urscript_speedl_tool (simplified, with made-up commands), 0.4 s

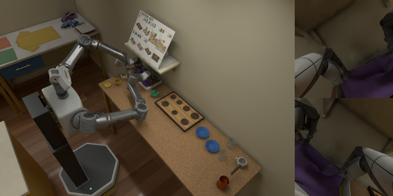R 7 1285 1421, 35 87 35, 70 -49 52, 0, tips 17 40 135, 18 54 135, 7 48 68, -12 47 61. L -81 1271 1568, 44 87 22, -71 48 -51, 0, tips 17 -41 133, 19 -57 134, 7 -49 68, -11 -47 60. Base. Camera 1360, -1 74 68, 100 1 0

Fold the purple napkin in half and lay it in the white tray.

right: speedl(in_tool([-0.002, 0.010, 0.030, 0.03, 0.00, 0.00]), a=5)
right: rq_move(255)
right: set_thumb([0.000, 0.000, 0.000])
right: set_index([0.000, 0.000, 0.000])
right: set_middle([0.000, 0.000, 0.000])
right: set_ring([0.000, 0.000, 0.000])
left: speedl(in_tool([-0.005, -0.014, 0.040, -0.02, -0.01, 0.00]), a=5)
left: rq_move(255)
left: set_thumb([0.000, 0.000, 0.000])
left: set_index([0.000, 0.000, 0.000])
left: set_middle([0.000, 0.000, 0.000])
left: set_ring([0.000, 0.000, 0.000])
set_base([0.000, 0.000, 0.000])
